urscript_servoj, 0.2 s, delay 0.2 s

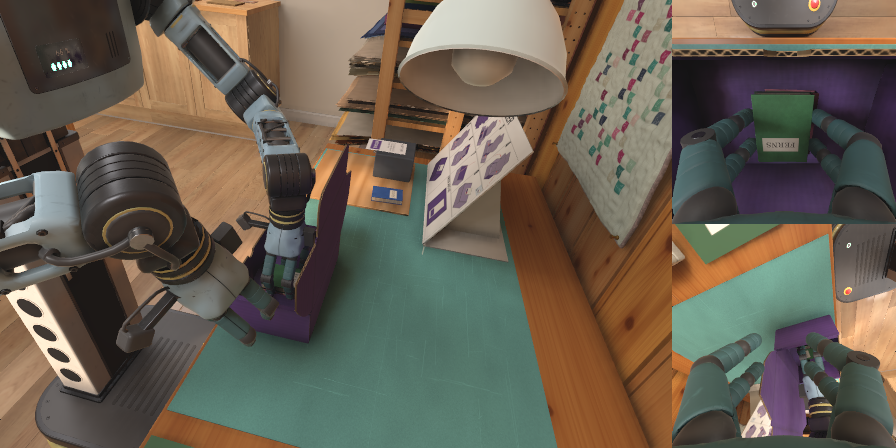R joints 30 62 -36 117 78 -78 -119, 439 -217 879, 14 35 -93, -94 35 0, 45, tips 18 -31 131, 19 31 131, -19 31 131, -19 -31 131. L joints 43 10 -69 81 43 -91 -29, 429 -2 736, 0 0 -100, 1 100 0, 56, tips 18 35 131, 19 -38 131, -19 -37 131, -19 35 131. Torso joints 678. Base. Camera 601 -494 1246, -14 79 -59, 97 22 7
servoj([0.5193, 1.0889, -0.6326, 2.0433, 1.3540, -1.3621, -2.0783]) # right
rq_move(152) # right
set_thumb([0.018, -0.031, 0.131]) # right
set_index([0.019, 0.031, 0.131]) # right
set_middle([-0.019, 0.031, 0.131]) # right
set_ring([-0.019, -0.031, 0.131]) # right
servoj([0.7508, 0.1710, -1.1964, 1.4089, 0.7499, -1.5857, -0.5092]) # left
rq_move(126) # left
set_thumb([0.018, 0.035, 0.131]) # left
set_index([0.019, -0.038, 0.131]) # left
set_middle([-0.019, -0.037, 0.131]) # left
set_ring([-0.019, 0.035, 0.131]) # left
set_torso([0.678])
set_base([0.000, 0.000, 0.0000])

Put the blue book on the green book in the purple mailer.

rq_move(151) # right
set_ring([-0.019, -0.032, 0.131]) # right
rq_move(96) # left
set_thumb([0.018, 0.043, 0.131]) # left
set_index([0.019, -0.043, 0.131]) # left
set_middle([-0.019, -0.043, 0.131]) # left
set_ring([-0.019, 0.044, 0.131]) # left
